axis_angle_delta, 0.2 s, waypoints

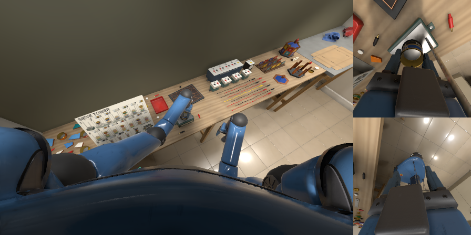R 381 -292 142, 0 0 -100, -43 -90 0, 69. L 562 -34 101, 0 0 -100, -40 -92 0, 58. Base. Camera 96 3 883, 48 2 -87, 5 -100 0

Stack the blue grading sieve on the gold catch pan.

right position: 0.0 0.0 0.0; rotation: 0.27 0.42 -0.87 0.6
left position: 0.0 0.0 -0.2; rotation: 0.02 -0.92 -0.39 0.2; gripper: 4.8
base: 0.0 0.0 0.0
